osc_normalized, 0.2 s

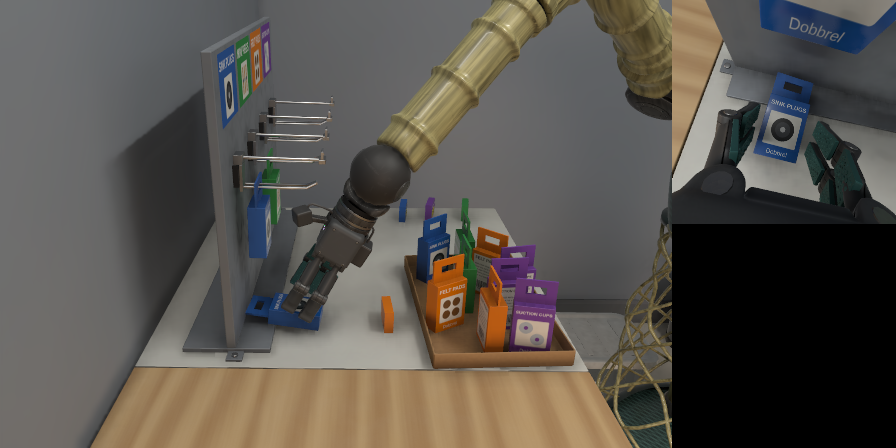R 982 -244 48, 38 -32 -87, -65 -76 0, 70. Camera 1418 489 522, -52 -76 -38, -83 56 -1

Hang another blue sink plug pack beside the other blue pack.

[0.031, -0.022, -0.083, 0.002, -0.007, -0.001, -0.25]
